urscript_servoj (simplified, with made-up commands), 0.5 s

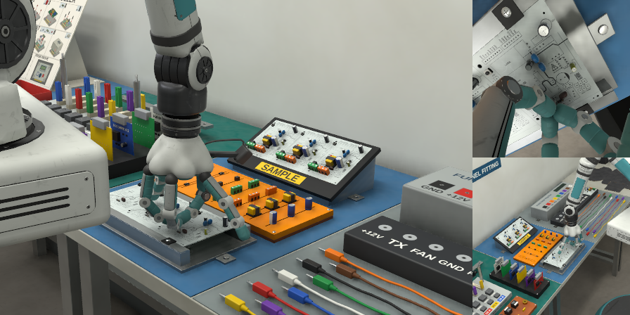R joints -31 37 125 4 22 -165, 390 208 23, -7 -1 -100, -98 -21 7, 0, tips 0 -7 132, 112 -36 129, 7 7 133, -6 6 133, -109 -35 133. Torso joints 736. Base. Camera -56 -691 488, 50 80 -33, 85 -52 1
servoj([-0.5432, 0.6377, 2.1883, 0.0691, 0.3806, -2.8729])
rq_move(254)
set_thumb([0.000, -0.007, 0.132])
set_index([0.112, -0.036, 0.129])
set_middle([0.007, 0.007, 0.133])
set_ring([-0.006, 0.006, 0.133])
set_little([-0.109, -0.035, 0.133])
set_torso([0.736])
set_base([0.000, 0.000, 0.0000])

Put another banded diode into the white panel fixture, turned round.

servoj([-0.5377, 0.6368, 2.1889, 0.0685, 0.3804, -2.8776])
rq_move(255)
set_thumb([0.000, -0.004, 0.130])
set_middle([0.003, 0.004, 0.131])
set_ring([-0.003, 0.004, 0.131])
set_little([-0.111, -0.036, 0.131])
